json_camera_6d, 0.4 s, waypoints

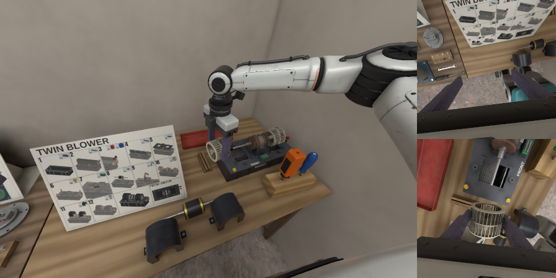R 36 40 534, 0 75 67, 51 57 -64, 79. L -375 71 181, 0 74 67, 97 -17 19, 128. Base. Camera 562, 0 -74 -67
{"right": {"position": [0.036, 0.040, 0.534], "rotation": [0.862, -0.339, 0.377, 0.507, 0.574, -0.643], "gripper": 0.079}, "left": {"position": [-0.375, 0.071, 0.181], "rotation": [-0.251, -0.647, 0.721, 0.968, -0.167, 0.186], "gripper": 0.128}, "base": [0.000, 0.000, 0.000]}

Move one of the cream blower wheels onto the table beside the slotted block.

{"right": {"position": [-0.016, 0.119, 0.551], "rotation": [0.715, -0.465, 0.521, 0.699, 0.478, -0.533], "gripper": 0.069}, "left": {"position": [-0.375, 0.072, 0.181], "rotation": [-0.251, -0.647, 0.721, 0.968, -0.168, 0.186], "gripper": 0.128}, "base": [0.000, 0.000, 0.000]}
